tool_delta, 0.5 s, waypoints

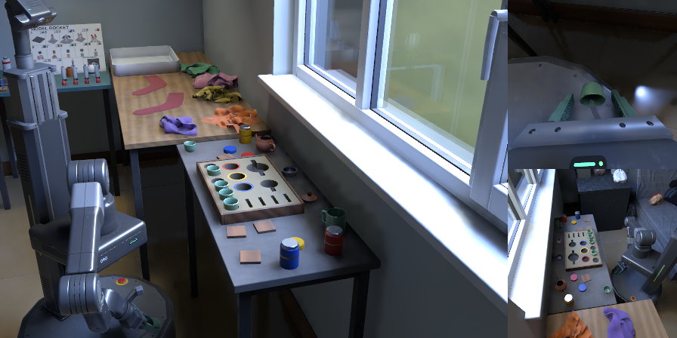R -364 1305 1524, 54 75 38, 57 0 -82, 70. Base. Camera 1584, 0 42 91, 100 0 0

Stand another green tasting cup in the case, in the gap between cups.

R500502497499500499465 B500500500
